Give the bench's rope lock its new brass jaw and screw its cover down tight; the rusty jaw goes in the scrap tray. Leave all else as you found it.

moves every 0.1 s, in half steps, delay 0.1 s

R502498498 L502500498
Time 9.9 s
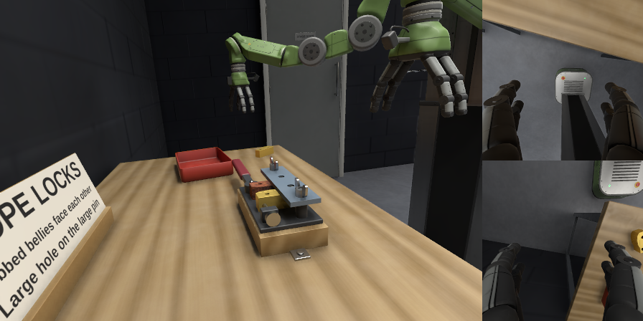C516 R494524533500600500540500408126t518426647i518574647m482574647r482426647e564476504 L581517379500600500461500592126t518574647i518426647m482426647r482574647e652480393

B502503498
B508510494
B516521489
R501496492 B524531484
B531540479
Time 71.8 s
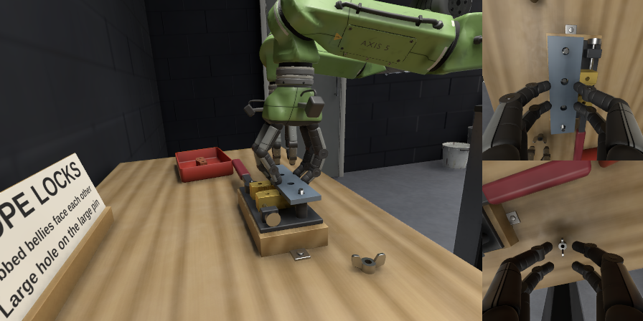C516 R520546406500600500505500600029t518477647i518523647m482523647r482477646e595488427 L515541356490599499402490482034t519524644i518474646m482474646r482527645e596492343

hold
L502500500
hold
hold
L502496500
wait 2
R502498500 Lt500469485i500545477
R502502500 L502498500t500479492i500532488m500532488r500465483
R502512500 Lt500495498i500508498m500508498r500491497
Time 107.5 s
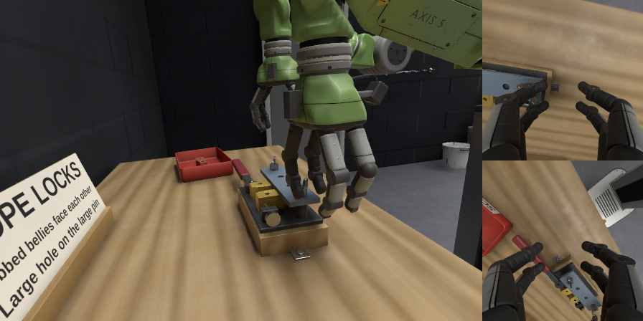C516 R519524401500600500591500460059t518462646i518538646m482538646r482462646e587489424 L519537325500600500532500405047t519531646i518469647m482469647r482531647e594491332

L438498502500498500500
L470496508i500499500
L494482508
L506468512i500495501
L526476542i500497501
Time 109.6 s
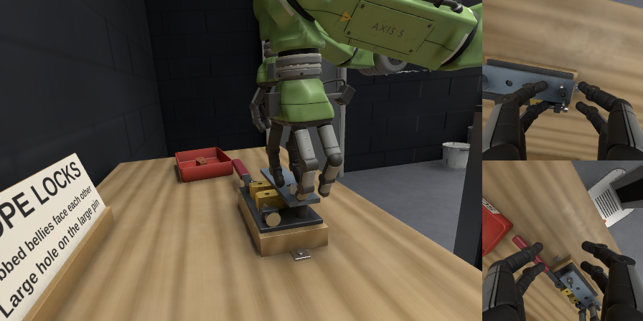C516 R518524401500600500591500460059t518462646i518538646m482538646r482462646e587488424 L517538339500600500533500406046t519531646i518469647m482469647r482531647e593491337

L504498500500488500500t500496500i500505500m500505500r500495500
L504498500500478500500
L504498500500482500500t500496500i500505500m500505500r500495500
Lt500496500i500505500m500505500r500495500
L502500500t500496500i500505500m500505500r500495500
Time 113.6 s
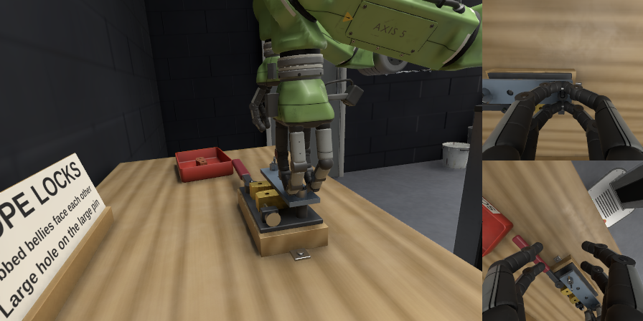C516 R518524401500600500591500460059t518462646i518538646m482538646r482462646e587488424 L517538339500600500515500401000t518506646i518493646m482494646r482507647e593491337

L502494500500582500500
L502494500500584500500
L502494500500584500500t500470479m500545463
L502494502500580500500
L502494502500564500500
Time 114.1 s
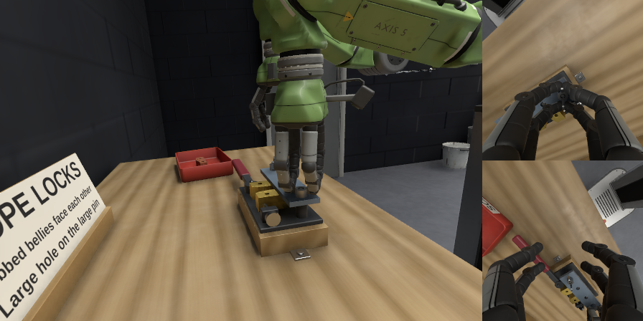C516 R518524401500600500591500460059t518462646i518538646m482538646r482462646e587488424 L517538339500600500446500416000t519505645i518492646m482496646r482508647e594489337

L502494500500546500500
L502494500498524500500m500542465
L502494500498510500500
hold
hold
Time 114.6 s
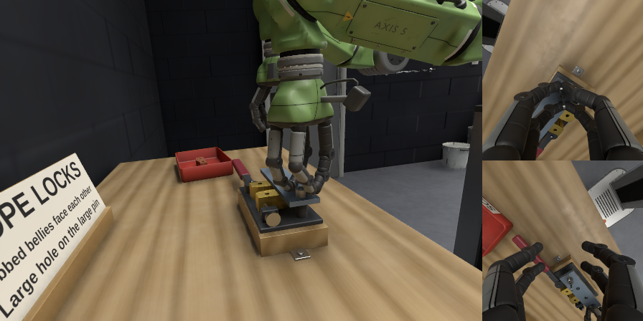C516 R518524401500600500591500460059t518462646i518538646m482538646r482462646e587488424 L517538339500600500427500432000t519504645i518491647m482497646r482510647e594489337

L502492502t500478486i500539473m500534476r500459473
Lt500492496i500515493m500513493r500484493
Lt500501500i500500501m500499500r500500501
Lt500501500i500499500r500501500
L502494502500504500500t500502499i500500499m500499499r500501499
Lt500502500i500500499m500499500r500500499
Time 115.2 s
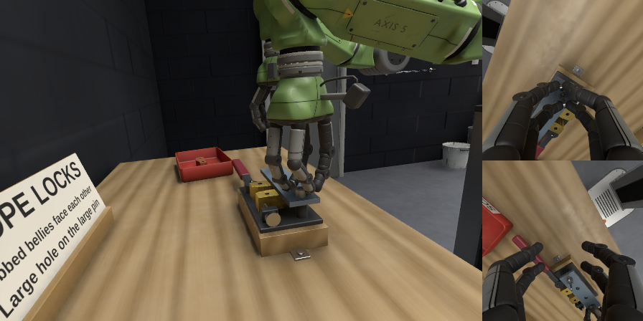C516 R518524401500600500591500460059t518462646i518538646m482538646r482462646e587488424 L517537339500600500425500433003t519507645i518488648m482495646r482513648e593488337

L502492500t500506500i500496499m500493500r500503499
L504482498t499512501i500490499m500486500r500509498
L510464490t499516501i500486499m500482500r500514498
L520454478t500518501i500483500m500480500r500516499
L536458454t500518500i500483500m500481500r500516500
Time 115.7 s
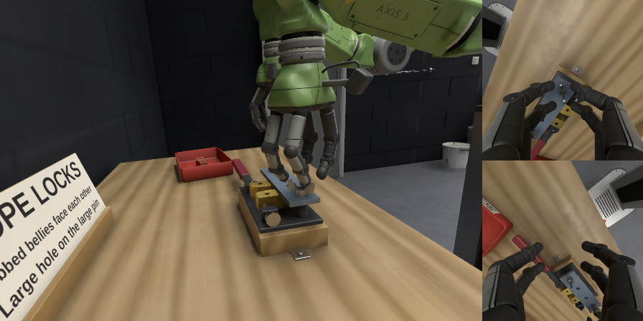C516 R518524401500600500591500460059t518462646i518538646m482538646r482462646e587488424 L519530337500600500425500434034t518525647i518475646m482477646r482526646e594487337

L550470434t500513500i500487500m500485500r500512500
L554478428
L550484434i500497500
L542488446
L532490458
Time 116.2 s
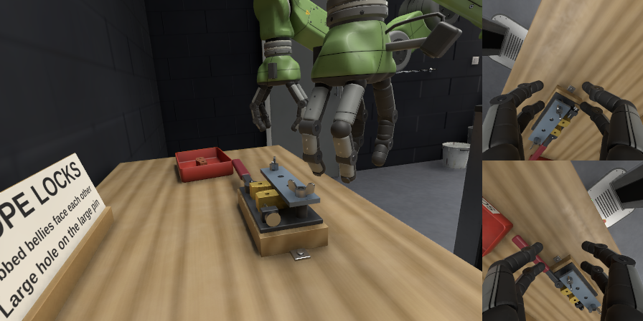C516 R518524401500600500591500460059t518462646i518538646m482538646r482462646e587488424 L531525321499600500425500434059t518538647i518462646m482462646r482538646e604486332

L522494472e512488494
Re498500500 L514496484e510486496
hold
hold
hold
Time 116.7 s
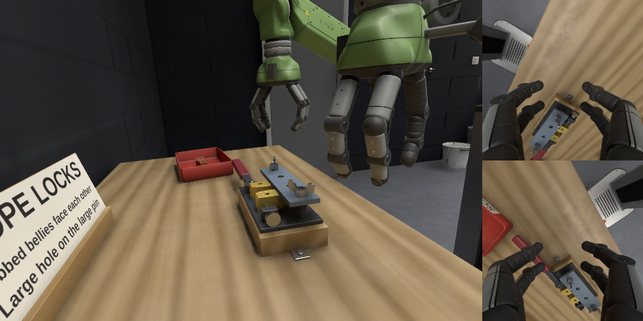C516 R518524401500600500591500460059t518462646i518538646m482538646r482462646e587489424 L534524316500600500425500434059t518538647i518462646m482462646r482538646e606484331

L502498500
hold
hold
hold
hold
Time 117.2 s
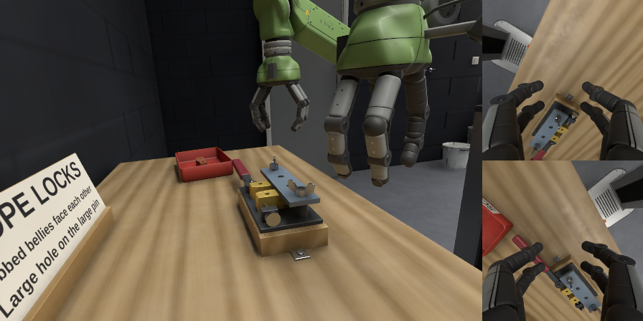C516 R518524401500600500591500460059t518462646i518538646m482538646r482462646e587488424 L534524316500600500425500434059t518538647i518462646m482462646r482538646e606484331

hold
hold
hold
hold
hold
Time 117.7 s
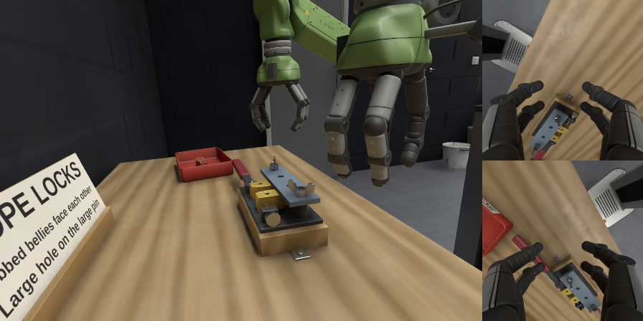C516 R518524401500600500591500460059t518462646i518538646m482538646r482462646e587488424 L534524316500600500425500434059t518538647i518462646m482462646r482538646e606484331

done
